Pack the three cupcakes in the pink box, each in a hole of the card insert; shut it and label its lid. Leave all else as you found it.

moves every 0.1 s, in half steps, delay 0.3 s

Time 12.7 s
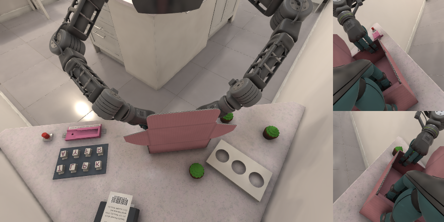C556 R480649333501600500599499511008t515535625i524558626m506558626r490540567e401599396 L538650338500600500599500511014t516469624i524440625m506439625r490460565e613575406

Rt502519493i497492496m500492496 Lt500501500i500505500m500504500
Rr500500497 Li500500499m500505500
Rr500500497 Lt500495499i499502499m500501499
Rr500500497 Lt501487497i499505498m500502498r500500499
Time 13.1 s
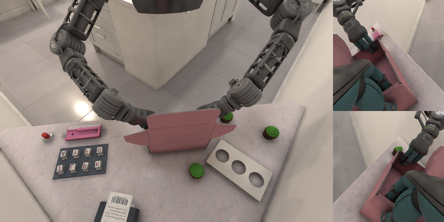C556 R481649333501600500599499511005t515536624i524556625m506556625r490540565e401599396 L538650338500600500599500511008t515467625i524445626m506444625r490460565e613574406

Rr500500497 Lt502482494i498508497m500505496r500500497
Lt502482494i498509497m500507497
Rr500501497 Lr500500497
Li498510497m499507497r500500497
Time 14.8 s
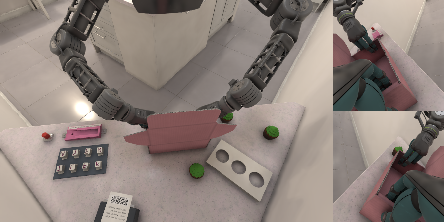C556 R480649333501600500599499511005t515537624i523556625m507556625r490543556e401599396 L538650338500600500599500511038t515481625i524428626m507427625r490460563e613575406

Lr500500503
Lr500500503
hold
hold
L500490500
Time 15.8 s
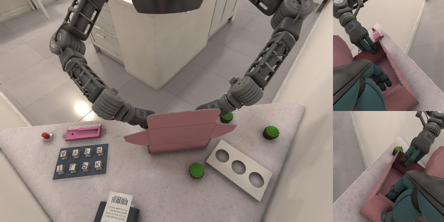C556 R480649333501600500599499511005t515537624i523556625m507556625r490543556e402599396 L538646338500600500599500511060t515491625i524415625m507416625r490460568e613573406

L599448499502468499500r500500499
L607458492502466499500e548474553
L604470476500464500500e537478544
L600482454500462500500e519488523
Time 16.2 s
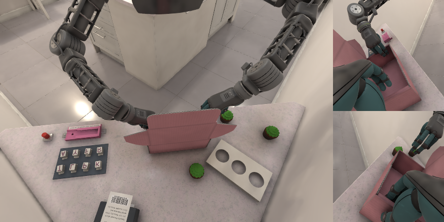C556 R480649333501600500599499511005t515537624i523556625m507556625r490543556e401599396 L548631338500600499597500522060t515491625i524415625m507416625r490460567e623565413

L587494434500460500500e499498498
L569496412500460500500e480496473
L550502400499462498500e463500454
Re499504498 L535508394499464498500e450506441
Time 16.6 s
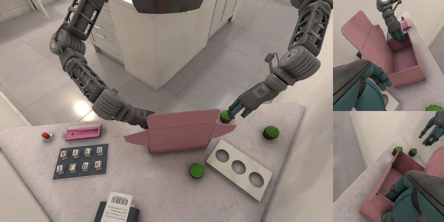C556 R481649333501600500599499511005t515537624i523556625m507556625r490543556e402599396 L571625333500600500588500547060t515491625i524415625m507416625r490460566e631561422

L524510405499470498500e443508441
L515508427499478498500e452510453
L506504456497486499500e469502473
L502504480
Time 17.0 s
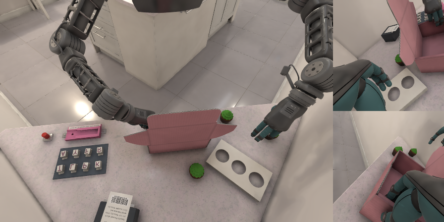C556 R481649333501600500599499511005t515537624i523556625m507556625r490543556e402599396 L583625313499600501571500570060t515491625i524416625m507416625r490460566e623561413

hold
hold
hold
R492500503 L501502504500490500500t500512500i500488500m500487500
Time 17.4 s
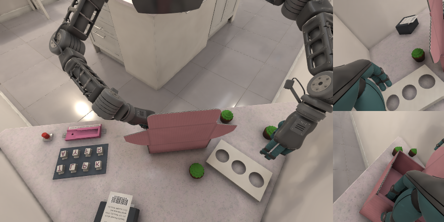C556 R480649333501600500599499511005t515537624i523556625m507556625r490543556e401599396 L585625302500600500562500578060t515491625i524416625m507416625r490460566e616562406

R482500504 L503502508500476500500t500520498i500481499m500478500
R473500507 L502502512500460500500t500519498i500484499
R468500507 L503504514500448500500
R468500507 L505504515500442500500i500496500
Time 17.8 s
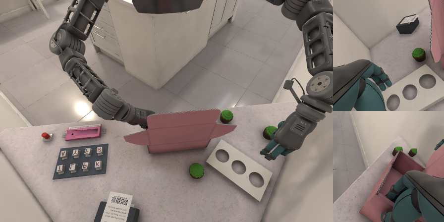C556 R480649333501600500599499511005t515537624i523556625m507556625r490543556e401599396 L585626302500600500560500580065t515493625i524413626m507413625r490460566e617562407

R468500507 L505504515500440500500e508454510
R469500509 L503504516500440500500i500498500e498458501
R467500507 L503504516500440500500
R468498507 L503502516500440500500
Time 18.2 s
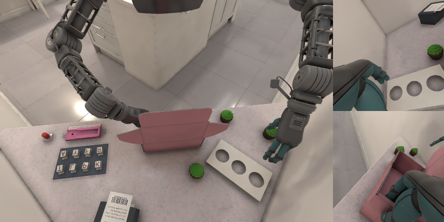C556 R474649334501600500599499511005t515537624i523556625m507556625r490543556e397598399 L586627305500600500529500596096t515512623i524396625m507394625r490460566e621555411

R468500507 L503502516500440500500
R471500508 L505504515500440500500
R471500508 L505504515500438500500
R475500507 L503504514500440500500e475496477
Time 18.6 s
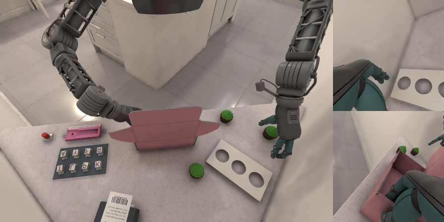C556 R467649336501600500599499511005t515537624i523556625m507556625r490543556e392597402 L587627309500600500486500599096t515512623i524395625m507394625r490460566e621549411

R478500504 L503504514500440500500e473496478
L503504516500442500500e473500478
L503506516502444499500e471506476
L504502511501456497500
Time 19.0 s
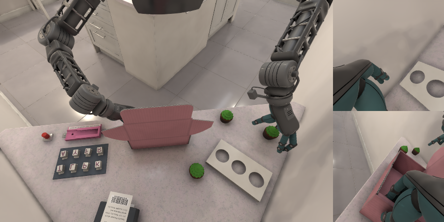C556 R461649338501600500599500511005t515537624i523556625m507556625r490543556e388596405 L588628312500600500445500583096t515512623i524396625m507394625r490460566e617548407

R500500500 L503502508499470498500
L501500504500486500500
hold
L500500500
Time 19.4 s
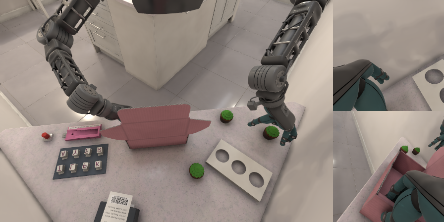C556 R460649338501600500599500511005t515537624i523556625m507556625r490543556e388596406 L589629315500600500417500556096t515512623i524396625m507394625r490460566e612549403

L500500500500500500500
hold
hold
hold
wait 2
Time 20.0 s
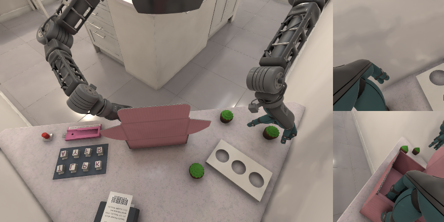C556 R460649338501600500599500511005t515536624i524557625m506556625r490543556e387596406 L589629316500600500413500550096t515512623i524396625m507394625r490460566e611549402

hold
Rt501510497i500495498m499495498
Rt500502500i500499500m500499500
Rt500498500i500502500m500502500
Rt500497500i500504500m500504500
Rt500493500i500509500m500509500r500499502
Rt500488500i500511500m500512500r500499505
Rt500492500m500509500r500497506
Rm500504500r500498506
Rr500499505
Rr500500504
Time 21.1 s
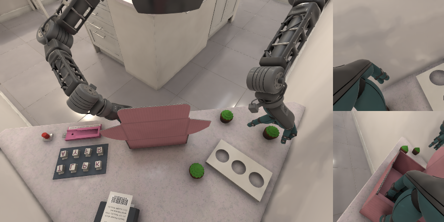C556 R460649338500600500599500511021t515529624i524565626m507565625r490542558e387596406 L589629316500600500413500550096t515512623i524396625m507394625r490460566e611549402

hold
R500498500
R500490500
R500472500
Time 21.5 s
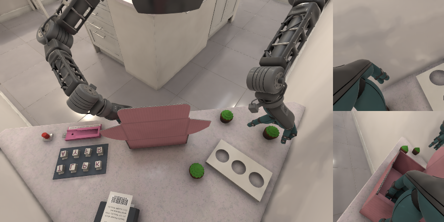C556 R460649338500600500599500511030t515524624i524569625m507569625r490540565e387596406 L589629316500600500413500550096t515512623i524396625m507394625r490460566e611549402

R497452499502504499500
R490434497505510496500
R482428496510522492500
R471436495518538490500
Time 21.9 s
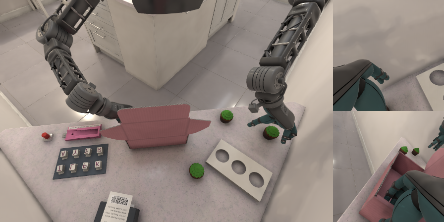C556 R460646338500600500599500511030t515524624i524569625m507569625r490540566e387595406 L589629316500600500413500550096t515512623i524396625m507394625r490460566e611549402

R464448494523550486500
R459454493524554483500e461470533
R458456494524554483500e459464535
R458456494524552483500
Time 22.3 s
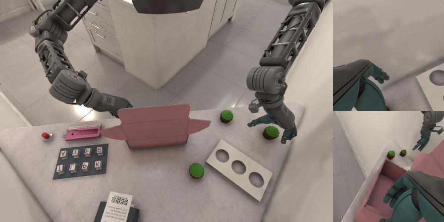C556 R456632337506600507600495494030t515524624i524569625m507569625r490540566e382590407 L589629316500600500413500550096t515512623i524396625m507394625r490460566e611549402

R459454493524552483500
R458456494524554485500
R458456494524554485500
R458454496524552483500
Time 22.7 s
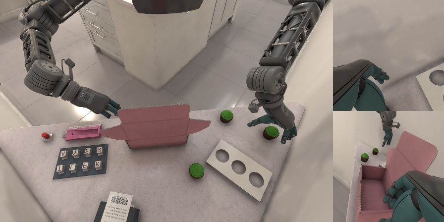C556 R448622337523596519588488455030t515524624i524569625m507569625r490540566e374583415 L589629316500600500413500550096t515512623i524396625m507394625r490460566e611549402

R459456497524552483500
R459456497523552486500
R463460498521548486500
R471468497515536488500
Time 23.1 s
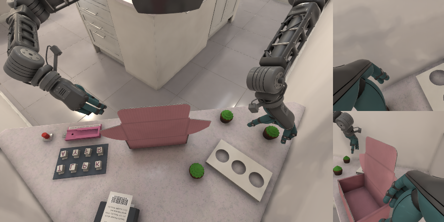C556 R440612336542588523562490423030t515524624i524569625m507569625r490540566e367573424 L589629316500600500413500550096t515512623i524396625m507394625r490460566e611549402

R482482498510522492500
R493492498505510496500 L500500500
hold
hold
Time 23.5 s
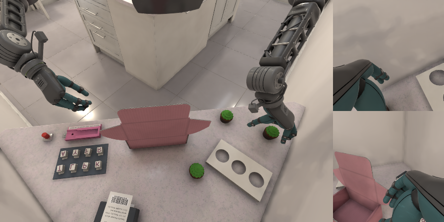C556 R433603335558580518532498405030t515524624i524569625m507569625r490540566e363560432 L589629316500600500413500550096t515512623i524396625m507394625r490460566e611549402

hold
B500500496
B500500483
B501499465
B502498451
